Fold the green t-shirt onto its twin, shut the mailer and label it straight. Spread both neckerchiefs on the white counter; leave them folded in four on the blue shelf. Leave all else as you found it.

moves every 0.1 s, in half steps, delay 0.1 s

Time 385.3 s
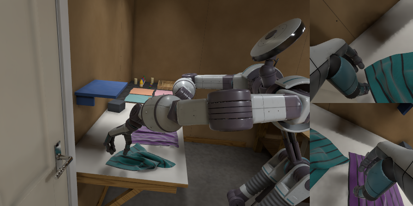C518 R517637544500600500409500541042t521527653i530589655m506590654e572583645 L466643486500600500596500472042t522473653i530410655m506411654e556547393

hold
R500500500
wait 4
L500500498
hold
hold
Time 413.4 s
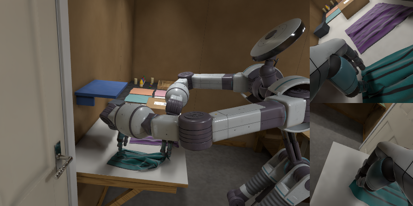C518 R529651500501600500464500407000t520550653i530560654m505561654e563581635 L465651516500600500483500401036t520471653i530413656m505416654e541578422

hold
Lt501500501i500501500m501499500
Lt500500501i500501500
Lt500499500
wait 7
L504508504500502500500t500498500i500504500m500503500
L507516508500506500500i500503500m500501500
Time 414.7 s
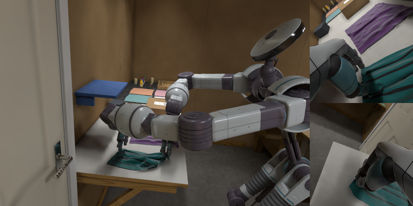C518 R529651500501600500464500407000t520550653i530560654m505561654e563581635 L465651516500600500483500401044t521474653i530410655m506409655e541578422

L511524509500508500500t501491499i500507499m500504499
L511524511500508500500t500498500i500501500m500503500
L511524511500508500500t500497499i500503499m500502499
L509520509500506500500t499502500i500498500m500501500
hold
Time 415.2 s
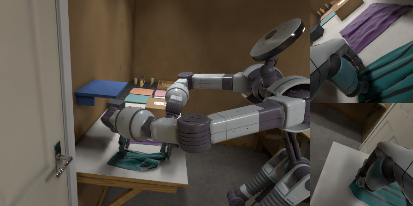C518 R529651500501600500464500407000t520550653i530560654m505561654e563581635 L468657519500600500477500403033t522469653i530416654m506414654e541582424

L502504502
hold
hold
L500502500
L500506500500502500500
L500510500
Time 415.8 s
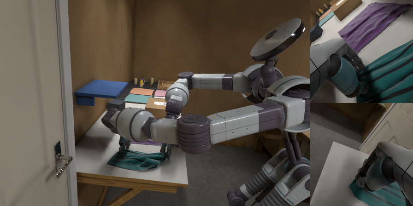C518 R529651500501600500464500407000t520550653i530560654m505561654e563581635 L468658519500600500476500403036t521470653i530414654m506414654e541583425

L500512500
L500512500
L500512500
Lt500500501
L500508498
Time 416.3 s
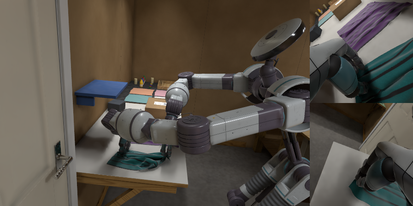C518 R529651500501600500464500407000t520550653i530560654m505561654e563581635 L468660519500600500475500403036t521471653i530414654m506414654e541584425

hold
Lt501500500
hold
hold
L500508500
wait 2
Lt501498500i500502500m500502500
Lt500495500i500504500m500504500
Li500504500m500504500
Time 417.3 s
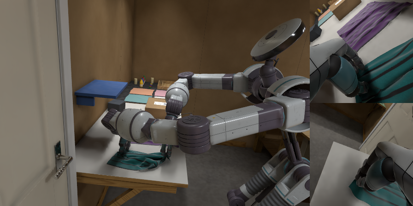C518 R529651500501600500464500407000t520550653i530560654m505561654e563581635 L468660519500600500475500403034t521470653i530415654m506415654e541584425

Li500504500m500504500
Lt500496500i500504500m500504500
Lt500496500i500504500m500504500
Lt500496500i500504500m500504500
Lt500495500i500504500m500504500
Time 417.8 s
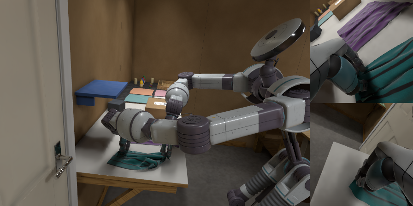C518 R529651500501600500464500407000t520550653i530560654m505561654e563581635 L468660519500600500475500403022t521464653i530421654m506422654e541584425

Lt501495500i500505500m499504500
Lt501495500i500505500m499504500
Lt500495500i500505500m500504500
Lt500495500i500505500m500504500
Lt500494500i500505500m500505500
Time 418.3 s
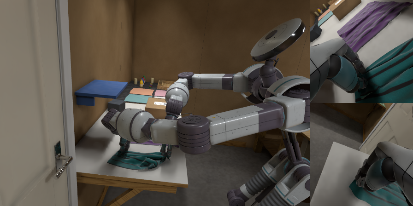C518 R529651500501600500464500407000t520550653i530560654m505561654e563581635 L468659519500600500475500403010t521459654i530428655m506428654e541584425

L500508500t500494500i500505500m500505500
Lt500493499i500506500m500505500
Lt500493499i500506500m500505500
Lt500495499i500506499m500505500
Lt500498500m500506500
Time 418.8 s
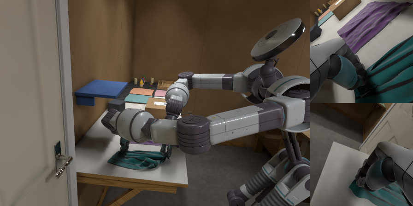C518 R529651500501600500464500407000t520550653i530560654m505561654e563581635 L468659519500600500475500403000t521454654i530435656m505435655e541584425

Lt501488497i499508497m501503498
L500508500t503477492i499515494m501506496
Lt504466486i498521490m501509494
Li498522490
hold
Li497516493
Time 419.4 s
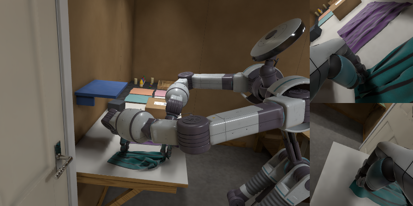C518 R529651500501600500464500407000t520550653i530560654m505561654e563581635 L468660519500600500475500403000t519445651i532442653m506440652e541584425

L500506500
hold
L500506500
L500508500i499518492
hold
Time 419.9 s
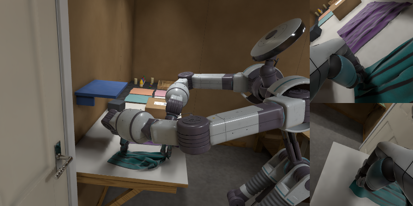C518 R529651500501600500464500407000t520550653i530560654m505561654e563581635 L468660519500600500475500403000t517445651i529441654m505439653e541584425

hold
Li498517492
hold
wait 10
L500500498
L500496496
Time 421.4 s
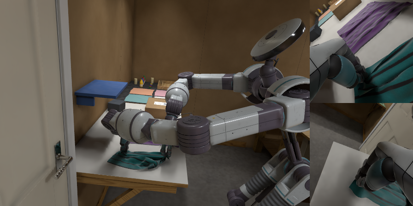C518 R529651500501600500464500407000t520550653i530560654m505561654e563581635 L468660519500600500475500403000t518445651i531441654m506439653e541584425

L500490496
L500482496500498500500
L500478496
L502478494500498500500
L502478494
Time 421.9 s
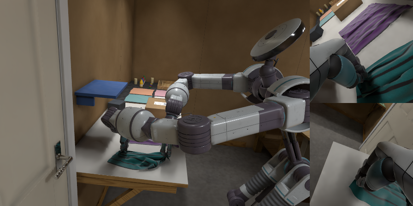C518 R529651500501600500464500407000t520550653i530560654m505561654e563581635 L468656518500600500476500403000t518445651i531441654m505439653e541583424

L500478494
L498482496
L500486498500498500500t505493498i499503498m501501500
hold
Lt504491497i499504497m500502499
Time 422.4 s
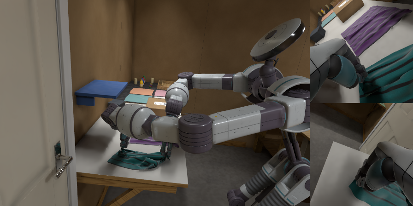C518 R529651500501600500464500407000t520550653i530560654m505561654e563581635 L468651517500600500477500403000t518445651i531440654m506438654e542581422

Lt504488495i499507496
Lt503493497i500505498m499501499
Lt502499498i500501499m500499500
Lt502504500i501498501m499498501
Lt501509501i501492502m499493502
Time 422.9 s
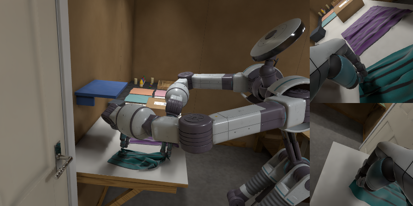C518 R529651500501600500464500407000t520550653i530560654m505561654e563581635 L468651517500600500477500403000t518445650i531438654m505437653e542580421

Lt501521502i502482503m499486502
Lt500527502i502473503m499475502
Lt500521501i500479500m501481500
Lt501511500i498488498m501488499
Li498497498
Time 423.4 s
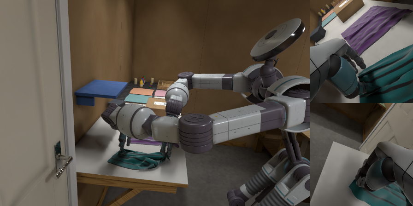C518 R529651500501600500464500407000t520550653i530560654m505561654e563581635 L468651517500600500477500403041t519473653i533411656m504412655e542580421

Lt501501500i498500499m501499500
hold
Lt501499501
hold
hold
Lt501499500i499501500
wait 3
L500510504492500501500e493486513
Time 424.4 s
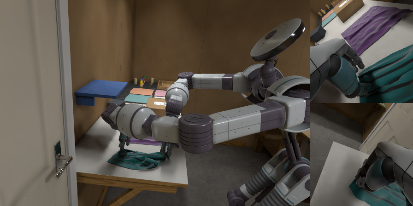C518 R529651500501600500464500407000t520550653i530560654m505561654e563581635 L468651517500600500477500403043t521473653i530411655m505410655e542580421

L501520510482498503500
L501526516478498504500
L503524514480498505500m500501499
L503514508488498503500
L500504502
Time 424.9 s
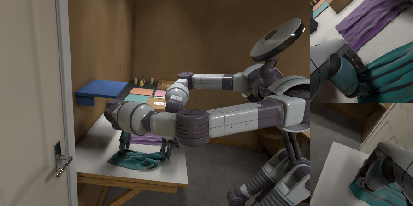C518 R529651501501600500464500407000t520550653i530560654m505561654e563581635 L469656518498599487479487403042t521473653i530411655m505410655e539577427

hold
hold
hold
L500504500
L502510500498502502500
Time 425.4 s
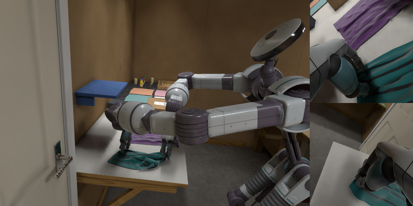C518 R529651500501600500464500407000t520550653i530560654m505561654e563581635 L469657519497599485479485403042t521473653i530411655m505411654e539577428

L502512500
L502510500
L500508498
L500508498
hold
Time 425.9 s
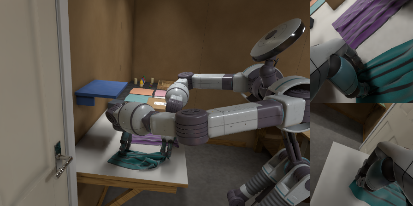C518 R529651500501600500464500407000t520550653i530560654m505561654e563581635 L469658519496599485479484404042t521473653i529411655m505411654e539578428

hold
Li501499500
L500506498
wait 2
L500506500
L502506502
L504504506498502500500i500498500
L507506510i500497501
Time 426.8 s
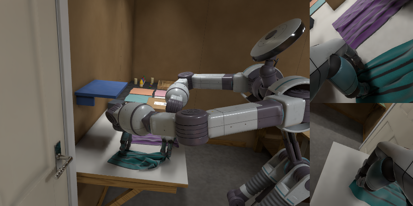C518 R529651500501600500464500407000t520550653i530560654m505561654e563581635 L469659519496599485479484404041t521473653i530412654m505411654e539578428

L507506514500504500500
L507506516500504500500
L509508517500504500500i500496501
L509508517498504500500i499495501
L509508517498504500500
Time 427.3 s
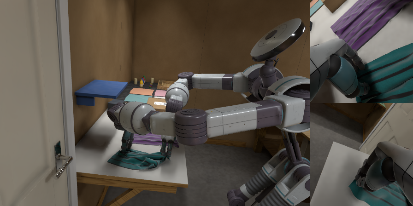C518 R529651500501600500464500407000t520550653i530560654m505561654e563581635 L471659523496599485476484404040t521473653i530413654m505411654e539578430

L509508517500504500500i500494501
L509508517500506500500i500493501
L507508518
L507508516498504500500i501493501
L507508514498504500500i501493501
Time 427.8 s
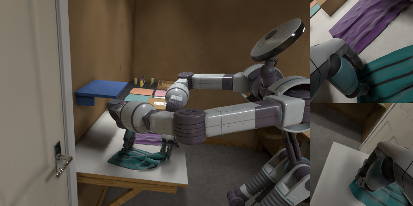C518 R529651500501600500464500407000t520550653i530560654m505561654e563581635 L473659527495599485472485405041t521473653i529412654m505411654e538579432

L507510512498504500500
L505508510
L504508506
Li500493501
hold
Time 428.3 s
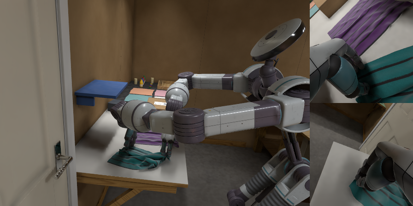C518 R529651500501600500464500407000t520550653i530560654m505561654e563581635 L474659530495599485470484406041t521473653i530411654m505411654e538579434

L500508500
hold
L500510500500502500500
L500510500502502498500i500495501
L500510498504502498500
L498510498508504497500
L498510498510504497500
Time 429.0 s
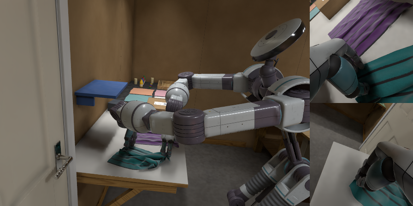C518 R529651500501600500464500407000t520550653i530560654m505561654e563581635 L474659530496599487469487406042t521473653i530410655m505411654e538580434

L498510498510504497500
L500508498508502497500
L498508498506502498500i501497500
L498508498504502498500
Li500499500
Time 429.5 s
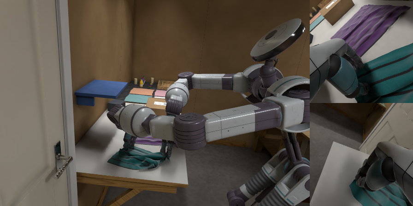C518 R529651500501600500464500407000t520550653i530560654m505561654e563581635 L474659529498600496466496406043t521473653i530408655m505411654e539584432

L502508500i500500501
hold
Li500501500
hold
hold
L500508498i500501500
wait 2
Lt500498500i500503500m500502500
Lt500496500i500506500m500504500
